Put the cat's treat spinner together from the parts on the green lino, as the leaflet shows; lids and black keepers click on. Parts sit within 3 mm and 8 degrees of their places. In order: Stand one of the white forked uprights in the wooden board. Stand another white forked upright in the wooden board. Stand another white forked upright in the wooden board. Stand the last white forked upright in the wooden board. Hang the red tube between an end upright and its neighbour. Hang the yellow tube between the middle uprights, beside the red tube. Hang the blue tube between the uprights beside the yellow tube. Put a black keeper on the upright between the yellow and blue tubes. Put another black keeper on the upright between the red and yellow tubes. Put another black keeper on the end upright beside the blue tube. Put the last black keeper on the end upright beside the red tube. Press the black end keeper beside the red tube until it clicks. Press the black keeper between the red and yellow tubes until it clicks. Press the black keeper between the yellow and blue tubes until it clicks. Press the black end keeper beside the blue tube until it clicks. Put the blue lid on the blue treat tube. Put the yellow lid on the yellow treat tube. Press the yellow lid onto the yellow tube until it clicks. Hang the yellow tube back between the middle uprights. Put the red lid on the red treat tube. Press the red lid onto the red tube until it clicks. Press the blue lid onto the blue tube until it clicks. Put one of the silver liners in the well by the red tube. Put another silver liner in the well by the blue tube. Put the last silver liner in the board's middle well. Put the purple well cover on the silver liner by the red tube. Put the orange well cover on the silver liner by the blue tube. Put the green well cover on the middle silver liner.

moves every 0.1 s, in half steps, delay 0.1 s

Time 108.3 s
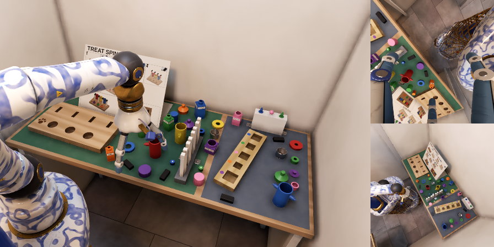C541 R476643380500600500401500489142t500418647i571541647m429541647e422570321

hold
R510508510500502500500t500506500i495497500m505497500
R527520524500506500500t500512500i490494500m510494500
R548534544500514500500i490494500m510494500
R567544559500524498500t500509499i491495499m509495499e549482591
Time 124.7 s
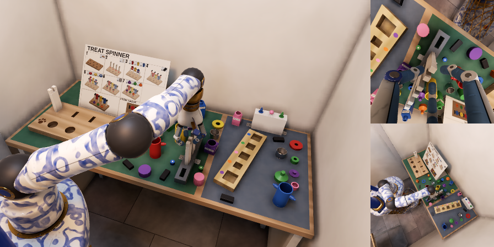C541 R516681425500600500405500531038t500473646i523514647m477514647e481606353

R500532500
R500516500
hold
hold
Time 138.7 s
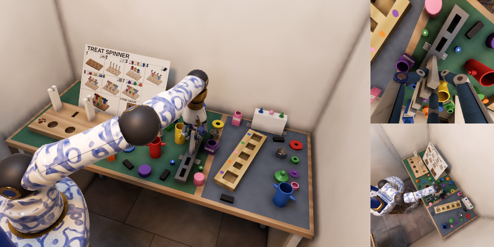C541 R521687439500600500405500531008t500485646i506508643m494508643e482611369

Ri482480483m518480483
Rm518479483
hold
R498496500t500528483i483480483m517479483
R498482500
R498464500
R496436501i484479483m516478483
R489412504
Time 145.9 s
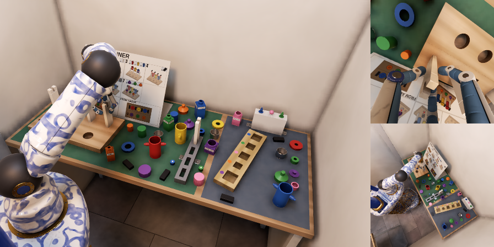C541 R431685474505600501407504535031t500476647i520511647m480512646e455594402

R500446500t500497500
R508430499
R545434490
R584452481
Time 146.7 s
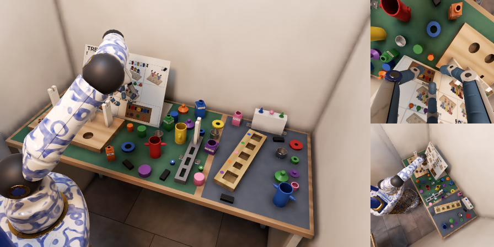C541 R455669469503600502406502535038t500473647i523513647m477514647e460590390

R627500473e534520474
R627500473498498502500e531522478
R628498475
R627498473500498500500
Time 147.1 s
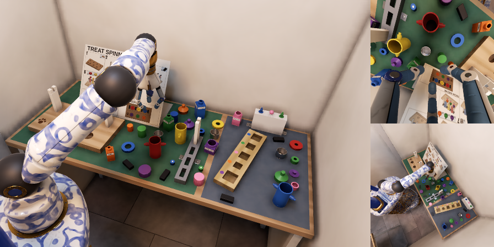C541 R482669463501600500406501533038t500473647i523513647m477514647e468594384

R627498473500498500500
R625500474
R626500476
R618500477500498498500
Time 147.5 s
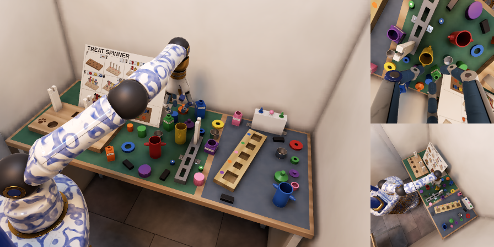C541 R511669457499600500405499533038t500473647i523513647m477514647e475605384

R594508481
R565516489
R534514496
R510508500
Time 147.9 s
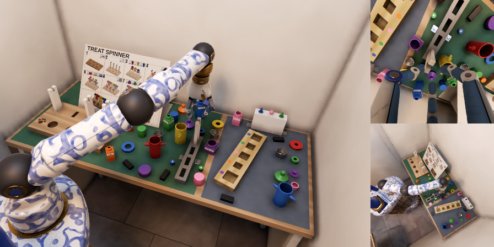C541 R526671453499600500405499532038t500473647i523513647m477514647e478613389

hold
hold
hold
hold
R500500500
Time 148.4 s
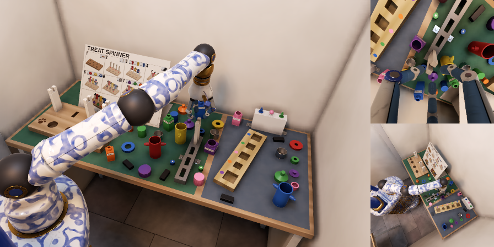C541 R526672453500600500405500532038t500473647i523513647m477514647e478613388

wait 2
R498520498
R495544497500500502500
R497560496
R500562498
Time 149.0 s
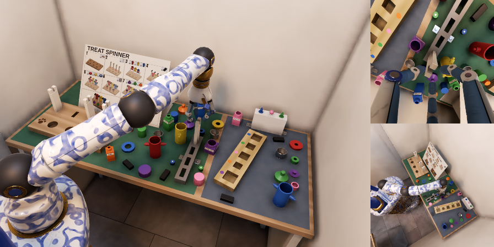C541 R526676453500600500405500532038t500473647i523513647m477514647e479614387

R500550498
R500534500
R500516500
hold
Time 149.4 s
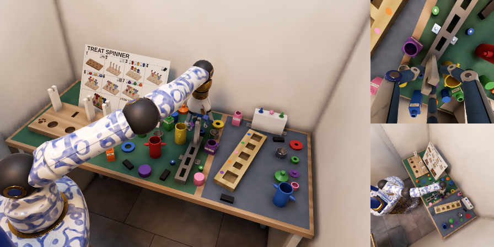C541 R526687453499600500405499532038t500473647i523513647m477514647e481618385

hold
hold
Rt500506500i495497500m504497500
Rt500511500i490495500m509494500
Rt500512500i490494500m510494500
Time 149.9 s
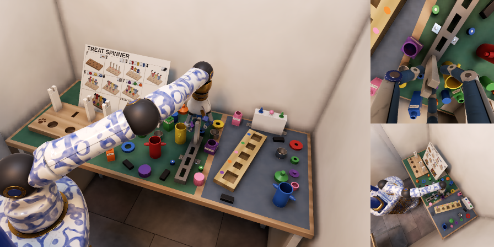C541 R526687453499600500405499532037t500474647i523513647m477513647e481618385

hold
Rt500507496i491495495m509495495
Rt500516490i480488486m519488486
Rt500525484i471482476m528482477
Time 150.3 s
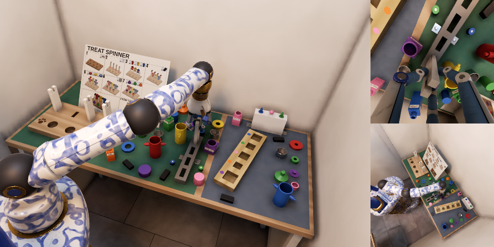C541 R526687453499600500405499532017t500483647i513509646m487509646e481618385

Ri477483480m523483481
R498500500t500526485i483483486m517483486
Rt500526484i485482486m515483486
Rt500525485m515482486
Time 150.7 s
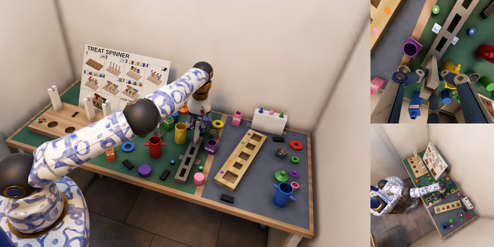C541 R526687453500600500405499532008t500484645i506508642m494508642e481618385

hold
hold
R500482500i486481486m514481486
R500460500
R494430503t500526484i487480486m513481487
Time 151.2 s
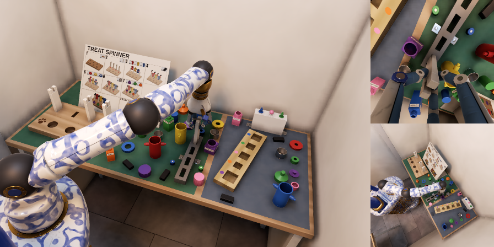C541 R526685453499600500405499532008t500484646i506508642m494508642e481618385

R487408506t500525486i480484483m520484483
R466396514
R446398526
R419420539502500500500e465446510
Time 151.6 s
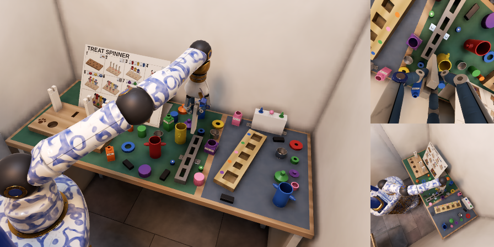C541 R519664456500600500405500532008t500484646i505508642m494508642e476608388

R399448548502502500500
R387474552
R384492557
R384500557502500502500
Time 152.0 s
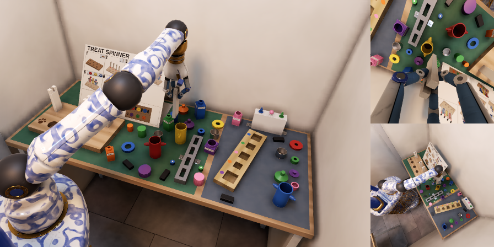C541 R498657467501600501405500533008t500484646i505508642m494508642e469600390

R384500555504500499500
R384498555
R384500557502502502500
R384500557502502502500
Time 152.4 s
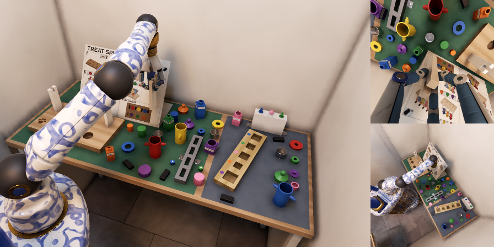C541 R477657477502600503406501533008t500484646i505508642m494508642e464597394

R384500555504502501500e457490542
R381498551
R380498547504500499500
R380498544
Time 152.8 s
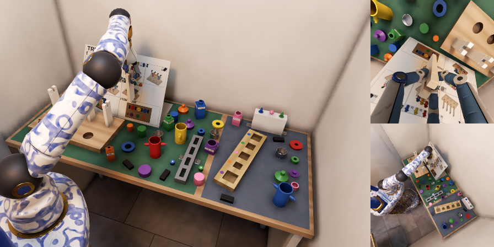C541 R452657489502600505406500534008t500484646i505508642m494508642e456595404

R377500540504500499500
R376500532
R374500522502502502500
R373498506502502502500
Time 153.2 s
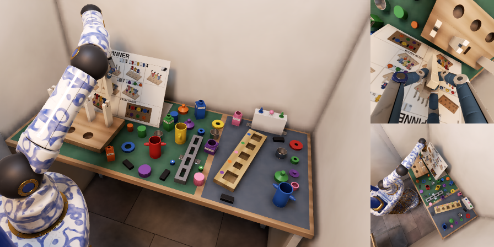C541 R427657497503600507406501534008t500484646i505508642m494508642e445596413

R375500492504500499500
R379504471504500499500e459472499
R386518455e466472492
R405546454
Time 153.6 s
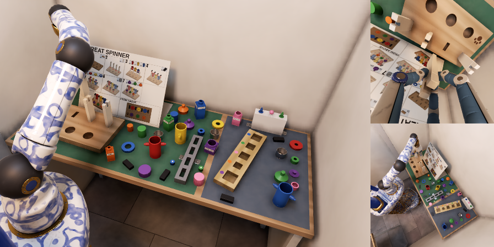C541 R401658494504600509406501535008t500484646i505508642m494508642e435593416

R427572464
R456580479
R482570491
R497544496
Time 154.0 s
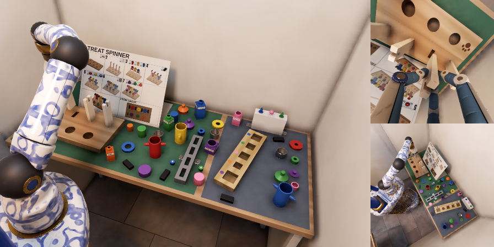C541 R387672488504600509406500535008t500484646i505508642m494508642e432592417

R500518500
R500502500
R500500500500502500500
hold
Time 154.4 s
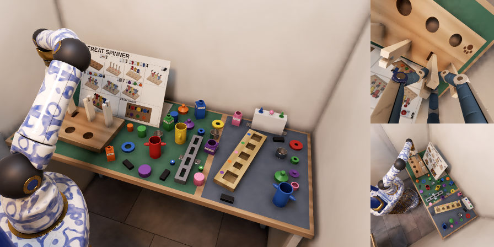C541 R387676488503600509406500535008t500484646i505508642m494508642e432594419

hold
Ri481483482
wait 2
R505504503499498496500
R507512507499496492500
R505516507
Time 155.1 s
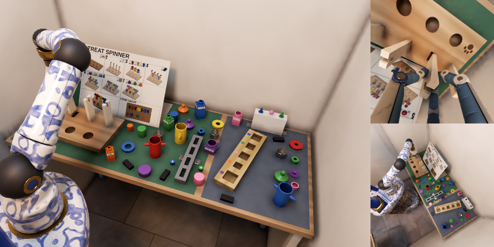C541 R388677488505599509406502535008t500484646i505508642m494508642e431595420

R503514504
R500512500502500498500
R500510498
R498508498500500500500
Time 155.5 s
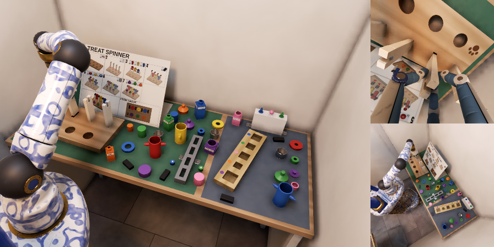C541 R388680489508599509406504534008t500484646i505508642m494508642e431596421

R500504498
R500502500496500503500
R503502504492500503500
R503506508490500504500
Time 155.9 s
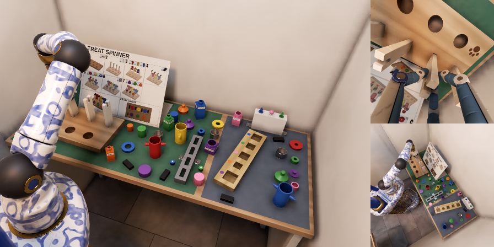C541 R388681489507599508406504534008t500484646i505508642m494508642e431597421

R504512510492500503500
R503518508494500501500
R503524506494500501500
R501516504
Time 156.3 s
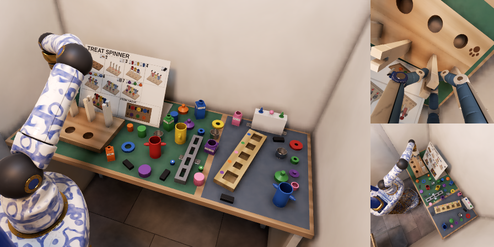C541 R389684490505600501406504534008t500484646i505508642m494508642e431602425

R500506500
hold
hold
Rt500519490i485487488m515487488
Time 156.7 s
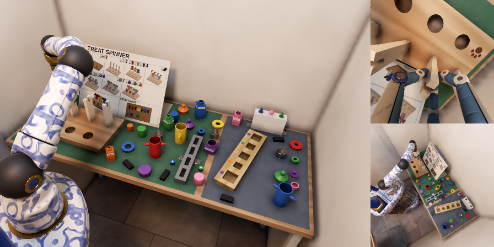C541 R389686490504600500406504534008t500484646i505508642m494508642e431602425

Rt500507497i495495497m505495497
Rt500499500i501500500m499500500
Rt500499500i501501500m499501500
Rt500499500i501501500m499501500
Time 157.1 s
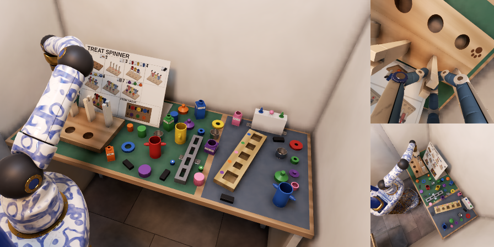C541 R389685490504600500406504534010t500483646i506508643m493508643e431602425

Rt500499500i502501500m498501500
Rt500497499i503501500m497501500
Rt500497499
hold
Ri506501502m495501502
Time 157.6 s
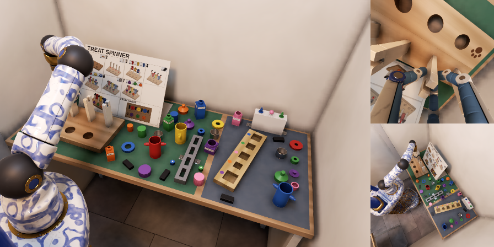C541 R389685490504600500406504534016t500479646i509510643m490510643e431602425

Rt500499501i508501503m493501503
Ri508501503m492501503
Ri506501502m494501502
hold
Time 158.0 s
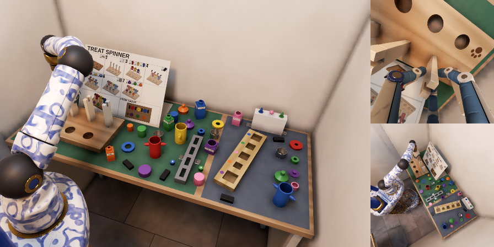C541 R389685490504600500406504534026t500477646i516511646m483511646e431602425

Ri503500501
R500498500t500497500i504501501m496501501
R500488500t500492500i508504500m492504500
R500474500t500486500i512507500m487507500
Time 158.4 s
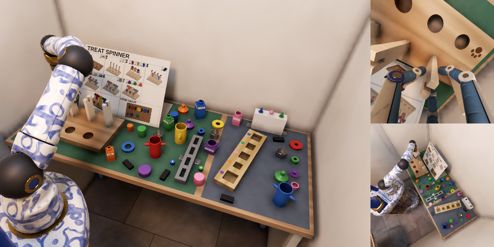C541 R389685490504600500406504534034t500475647i521512647m479512647e431602425

R500452500t500488500i511507500m488507500
R504434497t500492500i508505500
R522424488500504500500m496502500e507460468
R548426473500508500500
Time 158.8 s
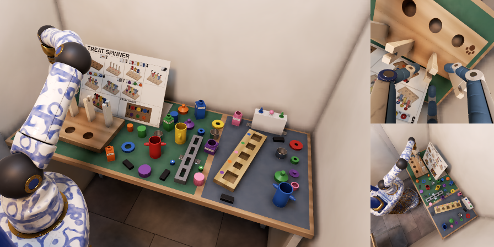C541 R391672490504600501406504535059t500463647i532519647m467519646e431597421

R578452460500516500500
R599482450498526502500
R608498444498534502500
R610500442498538500500
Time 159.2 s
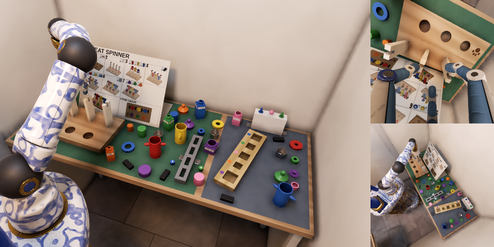C541 R409666480503600501414502550060t500462647i533519647m467519646e442588408

R608502442498540500500e538466426
R608504444498544502500e530470428
R608506444500546502500
R610508444500546500500
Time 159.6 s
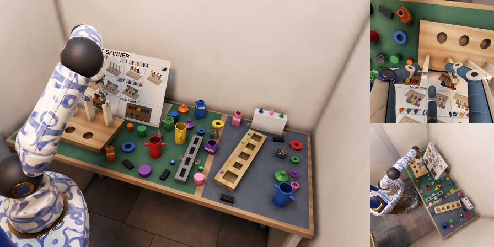C541 R429667469502600500430502571060t500462647i533519647m467519646e447583396

R610508444498546500500
R608510444498546502500
R608512444500546502500
R608514444500544500500
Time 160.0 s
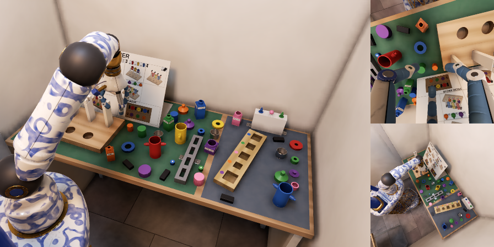C541 R454669456500600500461500592060t500462647i533519647m467519646e453579379

R608516444500540500500e511496457
R606516445500536500500
R604516445500532500500
R597522448500526500500
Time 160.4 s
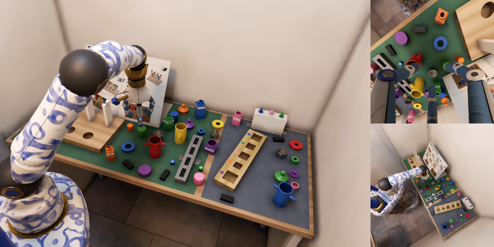C541 R476673444499600500487500599060t500462647i533519647m467519646e457579371

R571534463500516498500
R541544479500508498500
R515534493
R504516499
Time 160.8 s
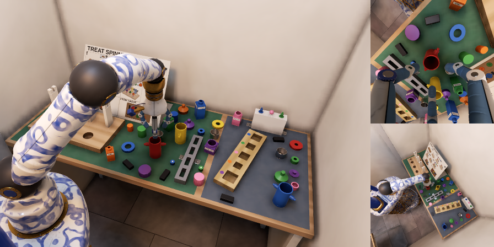C541 R486680438499600500495500600060t500462647i533519647m467519646e462583368

hold
hold
R500500500
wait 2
R495514497
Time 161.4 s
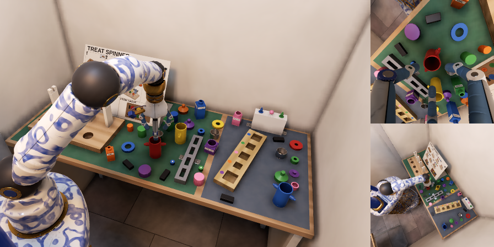C541 R486681438500600500495500600060t500462647i533519647m467519646e462583369

R493530493
R493542493
R497544496
R498536498
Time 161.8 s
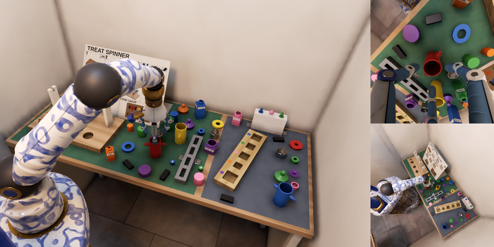C541 R485687437500600500495500600060t500462647i533519647m467519646e464585369

R500524498
R500512498
Re496496503
hold
